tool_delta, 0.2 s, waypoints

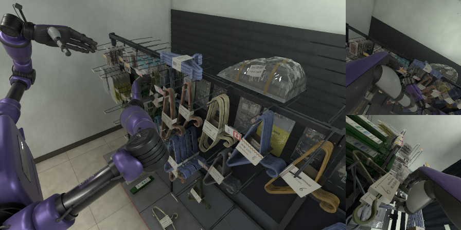R -119 602 1187, 74 -3 67, -67 -18 72, 68, tips 28 44 217, 37 138 219, 7 137 219, -22 136 213, -48 139 191. L -519 304 1100, 81 48 -33, -37 -2 -93, 168, tips 26 19 216, 37 -182 218, 7 -183 219, -22 -184 213, -49 -181 180. Camera 2247, 0 57 82, 100 0 0

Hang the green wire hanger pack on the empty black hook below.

R499502487501500500484t498527493i500485498m500490498r500497499l500498500 L500499501500500500500
